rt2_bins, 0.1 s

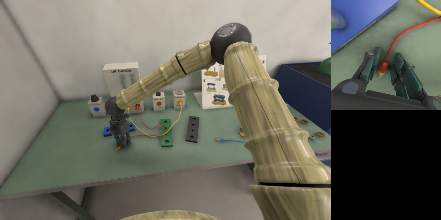R 617 146 19, -4 4 -100, -66 -75 0, 34. Base. Camera 135 -11 622, 76 -10 -64, -14 -99 0

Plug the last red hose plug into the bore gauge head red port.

0 128 128 128 128 128 127 179 128 128 128
